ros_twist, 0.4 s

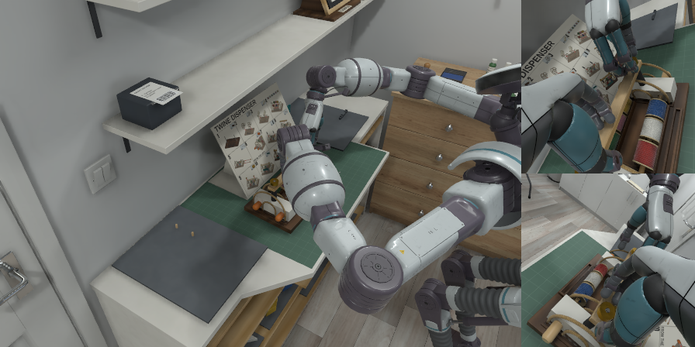R 683 253 166, -1 3 -100, -35 94 3, 38, tips 21 29 153, 34 88 155, 9 88 155. L 628 422 163, 1 -1 -100, -82 57 -1, 45, tips 21 -25 153, 34 -91 155, 9 -91 154. Base. Camera -92 1229 1034, 57 -53 -63, -69 -73 -1

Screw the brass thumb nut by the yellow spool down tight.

right_twist: {linear: {x: 0.001, y: 0.000, z: -0.008}, angular: {x: 0.00, y: 0.00, z: 0.00}}
right_gripper: {position: 0.027}
right_thumb: {thumb_x: 0.000, thumb_y: 0.010, thumb_z: 0.001}
right_index: {index_x: 0.000, index_y: -0.010, index_z: -0.001}
right_middle: {middle_x: 0.000, middle_y: -0.012, middle_z: 0.000}
left_twist: {linear: {x: 0.000, y: 0.000, z: 0.000}, angular: {x: 0.00, y: 0.00, z: 0.00}}
left_gripper: {position: 0.046}
left_thumb: {thumb_x: 0.000, thumb_y: 0.000, thumb_z: 0.000}
left_index: {index_x: 0.000, index_y: 0.000, index_z: 0.000}
left_middle: {middle_x: 0.000, middle_y: 0.000, middle_z: 0.000}
cmd_vel: {linear: {x: 0.000, y: 0.000}, angular: {z: 0.000}}
